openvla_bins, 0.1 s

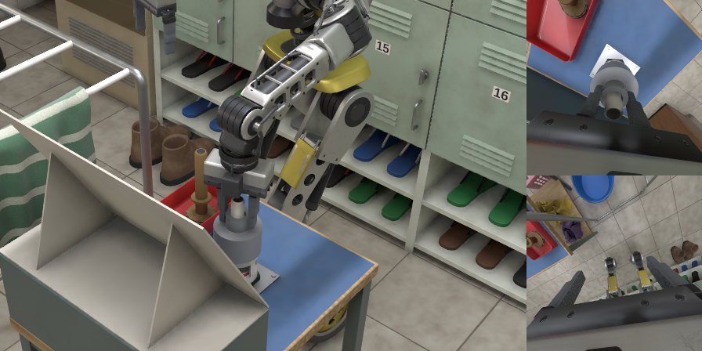R -229 -294 1848, -4 79 61, -58 -51 63, 110. L -44 73 1541, -4 80 60, 95 22 -24, 42. Camera 1147, 4 -79 -61

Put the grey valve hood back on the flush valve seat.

128 128 128 128 128 128 255 128 128 128 128 128 128 75
